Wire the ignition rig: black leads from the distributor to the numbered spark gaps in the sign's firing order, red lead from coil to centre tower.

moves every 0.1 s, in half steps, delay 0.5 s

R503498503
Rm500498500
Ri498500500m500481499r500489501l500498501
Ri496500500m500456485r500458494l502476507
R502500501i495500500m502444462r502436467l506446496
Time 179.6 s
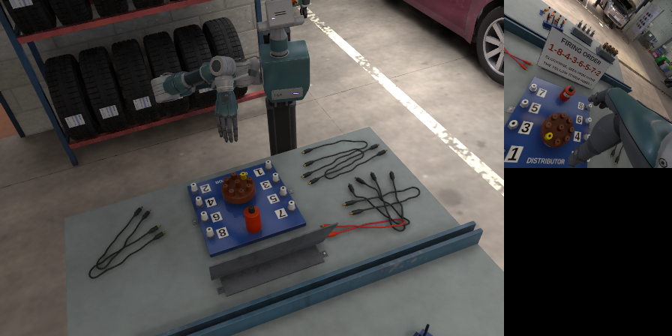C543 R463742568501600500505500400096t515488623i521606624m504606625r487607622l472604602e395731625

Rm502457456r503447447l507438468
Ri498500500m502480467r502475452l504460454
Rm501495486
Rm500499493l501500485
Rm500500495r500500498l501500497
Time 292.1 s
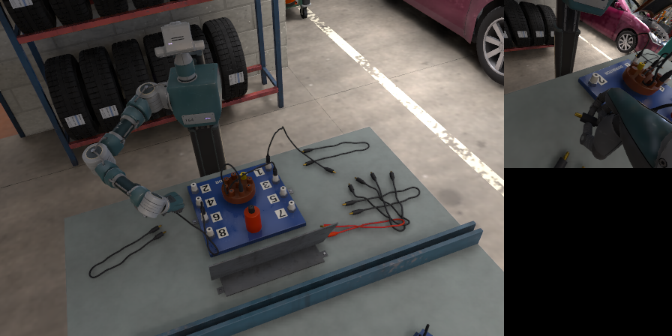C543 R394810534474594522564500577002t517536605i518561607m506544563r490541557l478540552e336760558

R502456501
R502474501
hold
hold
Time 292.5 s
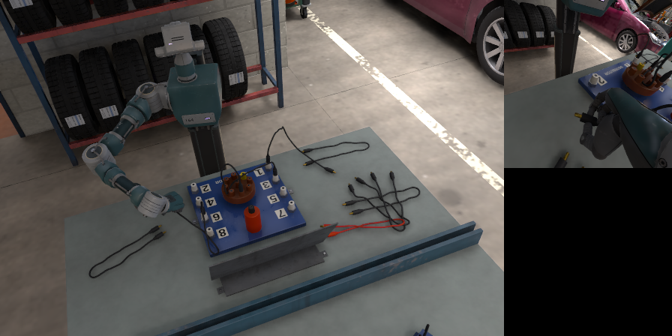C543 R394808534474594522564499577002t517536605i519561607m506545563r490542556l478541551e336759558

hold
hold
hold
R501500504
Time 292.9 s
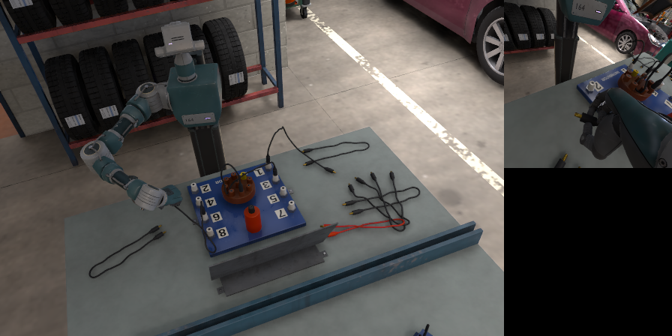C543 R394800534474594522564500577002t517536605i519561607m506545563r490542556l478541551e335756557

hold
hold
hold
hold
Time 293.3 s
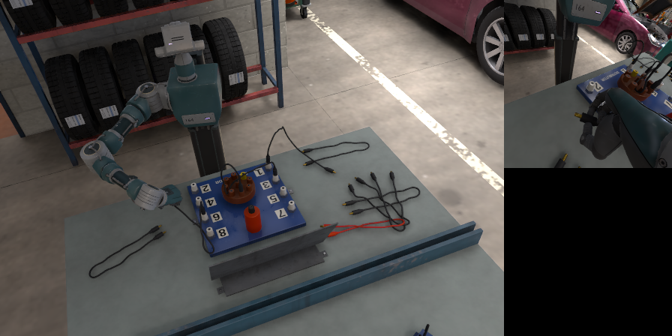C543 R394800534474594522564499577002t517536605i519561607m506545563r490542556l478541551e336756557

B499501500
B493504500
B484510500
B472518500
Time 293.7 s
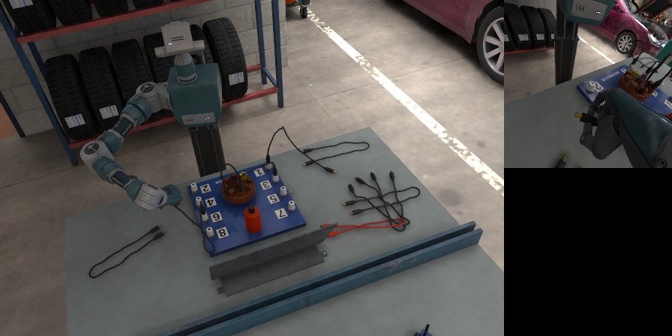C543 R394800534474594522564499577002t517536605i519561607m506545563r490542556l478541551e335756557

B461525500
B452531500
R503498505 B446534500
B443536500
B442537501
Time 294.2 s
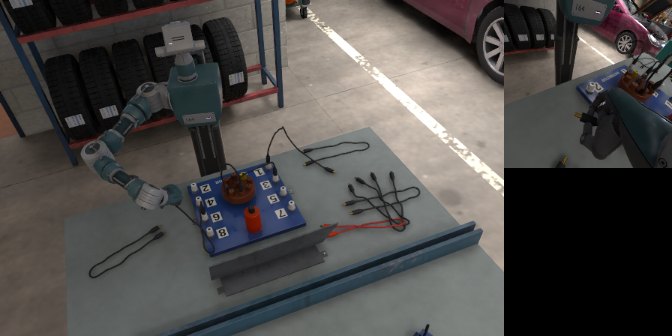C543 R395800536474594523564499577002t517536605i519561607m506545563r490542556l478541551e337756560

B444536501
B447534500
B453530500
B461525500
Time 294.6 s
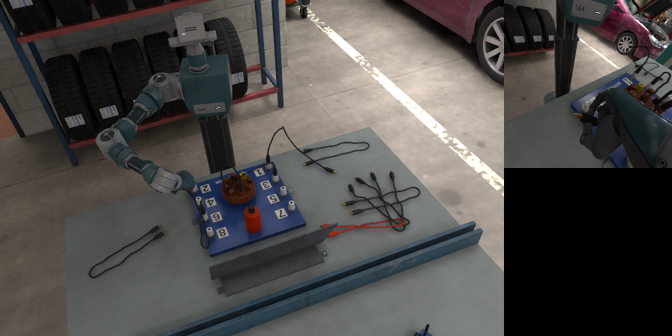C543 R406800555474594522564500577002t517536605i519561607m506545563r490542556l478541551e347756578

B471518500
B482511500
hold
hold
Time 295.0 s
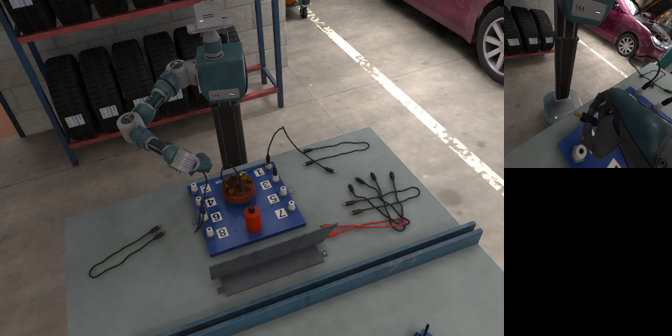C543 R420800579474594522564500577002t518536605i519561607m506545563r490542556l478541551e361756601

hold
hold
hold
hold
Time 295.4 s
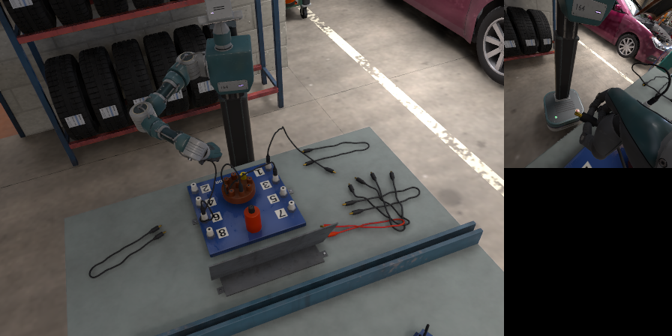C543 R427800592474594522564500577002t518536605i519561607m506545563r490542556l478541551e369756615

hold
hold
R502496501
R508480498498502499500
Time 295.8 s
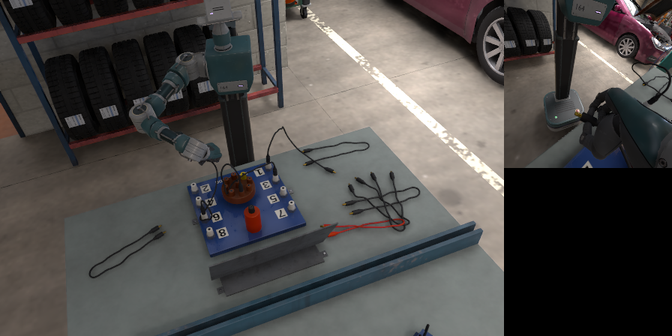C543 R427800591474594522564499577002t518536605i519561607m506545563r490542556l478541551e369756615

R515460492493504496500
R521444484483508492500
R526436479476514487500
R527432475471516485500
